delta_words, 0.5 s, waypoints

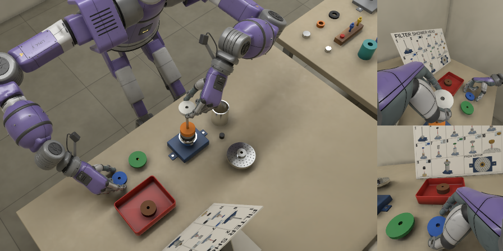R -246 1125 525, 53 76 36, 56 0 -83, 35, tips 15 12 124, 15 81 126, 6 44 74, -10 40 66. L -20 922 652, -64 76 -5, -8 -1 100, 26, tips 16 -18 124, 15 -74 125, 7 -44 67, -10 -41 59. Base. Camera 1142, -2 84 54, 100 2 0

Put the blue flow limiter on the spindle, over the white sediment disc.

R left 1 down 4 tipaway 0 close 3t500503500i500497500m500500499r500500499 L down 4 close 15t499494499i501506499m500500500r500500500 B500500500
